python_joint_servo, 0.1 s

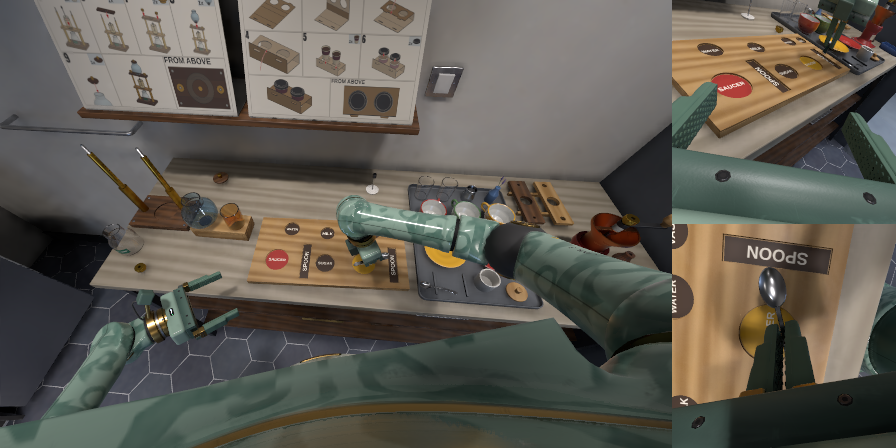R joints 43 22 -75 82 78 -114 -1, 393 -166 87, -3 -28 -96, -99 -12 7, 5. L joints -9 31 -11 78 143 -71 93, 344 216 120, 41 -89 -19, -89 -43 12, 110. Torso joints 546. Base. Camera 89 -12 723, 56 -10 -82, -17 -98 0
right.servo_j([0.757, 0.388, -1.313, 1.429, 1.368, -1.998, -0.015])
right.gripper.move(0.005)
left.servo_j([-0.149, 0.544, -0.187, 1.353, 2.491, -1.248, 1.627])
left.gripper.move(0.110)
torso.move(0.546)
base.move(0.000, 0.000, 0.000)

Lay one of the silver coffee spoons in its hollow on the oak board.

right.servo_j([0.770, 0.342, -1.358, 1.415, 1.273, -1.928, -0.264])
right.gripper.move(0.000)
